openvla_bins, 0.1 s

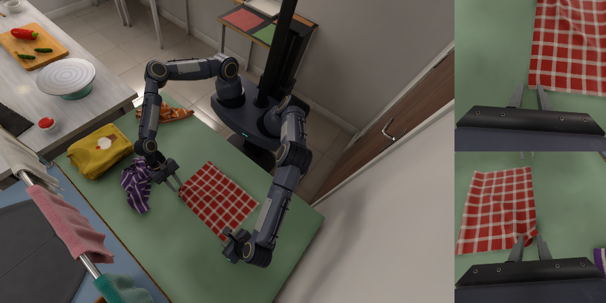R -220 154 945, 44 77 47, -68 62 -39, 26. L 0 352 849, -41 20 89, 66 -61 44, 26. Base. Camera 1747, 7 -51 -86

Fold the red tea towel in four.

126 123 125 127 126 129 70 129 127 124 126 128 125 70 128 128 128
